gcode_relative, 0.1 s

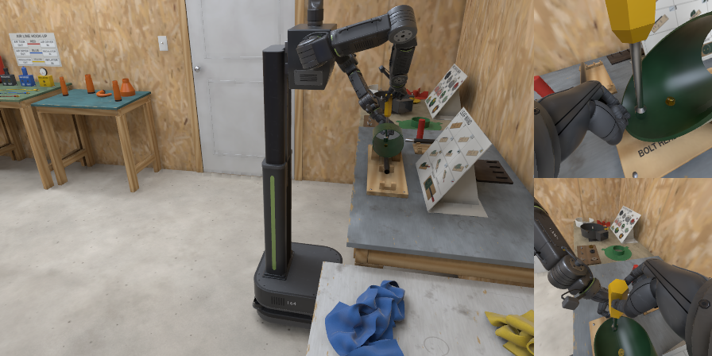R 376 129 1140, -40 35 -85, 66 76 0, 12, tips 13 24 104, 13 60 105, 5 38 52, -9 36 47, -19 36 42. L 383 156 947, 1 -50 -86, -100 3 -3, 0, tips 17 -37 68, 14 -43 105, 5 -36 63, -9 -34 55, -19 -32 50. Base. Camera 270 -1672 1595, -23 87 -43, 97 24 -3

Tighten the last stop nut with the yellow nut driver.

T1 G91 G1 X0.2 Y-0.4 Z-0.1 A0.0 B0.0 C0.6 S0.0
